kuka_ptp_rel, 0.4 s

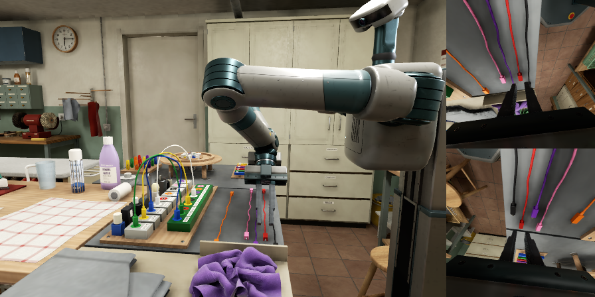R joints 96 24 -124 131 -96 99 18, 407 -258 53, 0 -61 -79, 100 1 0, 22. L joints 97 10 -123 124 -87 95 24, 400 168 53, -1 62 -79, -100 -2 0, 22. Torso joints 731. Base. Camera 405 964 387, 14 -98 -16, -99 -15 0

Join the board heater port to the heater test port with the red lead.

R: PTP_REL {A1 -0.52, A2 -0.12, A3 -0.27, A4 -0.18, A5 -0.53, A6 0.01, A7 0.05}
L: PTP_REL {A1 -0.47, A2 -0.41, A3 -0.27, A4 -0.32, A5 -0.12, A6 0.15, A7 0.25}
